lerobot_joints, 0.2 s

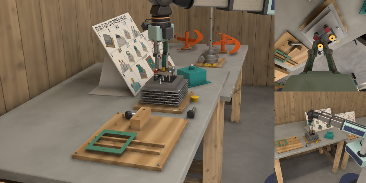R joints -42 96 122 122 0 -96 -103, 569 468 134, 0 0 -100, -57 -82 0, 16. Torso joints 604. Base. Camera 208 1633 446, 34 -88 -32, -94 -35 -4
{"j1.pos": -42.0, "j2.pos": 96.5, "j3.pos": 121.7, "j4.pos": 121.5, "j5.pos": 0.0, "j6.pos": -96.4, "j7.pos": -102.9, "grip.pos": 17, "t1.pos": 604.0, "forward.pos": 0.0, "left.pos": 0.0, "turn_left.pos": 0.0}

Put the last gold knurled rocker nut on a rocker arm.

{"j1.pos": -42.0, "j2.pos": 96.4, "j3.pos": 119.8, "j4.pos": 119.6, "j5.pos": 0.0, "j6.pos": -96.3, "j7.pos": -64.9, "grip.pos": 0, "t1.pos": 603.8, "forward.pos": 0.0, "left.pos": -0.1, "turn_left.pos": 0.0}
